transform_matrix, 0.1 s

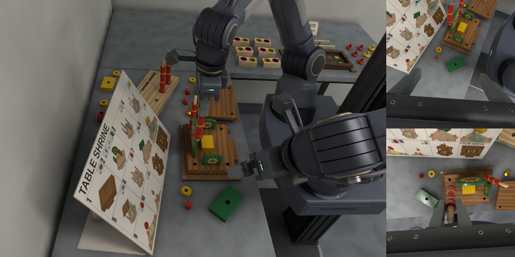R 421 55 1072, 0 0 -100, 0 -100 0, 19. L 333 275 1125, 17 -50 -85, -95 -31 0, 110. Base. Camera 532 621 1587, -11 -69 -72, -99 6 10
right matrix: 1.000 0.000 -0.002 0.421 0.000 -1.000 -0.002 0.055 -0.002 0.002 -1.000 1.072; gripper: 0.019
left matrix: 0.265 -0.950 0.165 0.333 -0.810 -0.312 -0.496 0.275 0.523 -0.002 -0.852 1.125; gripper: 0.110
base: 0.000 0.000 0.000

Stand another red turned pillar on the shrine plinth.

right matrix: 1.000 0.001 0.000 0.419 0.001 -1.000 0.002 0.060 0.000 -0.002 -1.000 1.021; gripper: 0.000
left matrix: 0.265 -0.950 0.165 0.333 -0.810 -0.312 -0.496 0.275 0.523 -0.002 -0.853 1.125
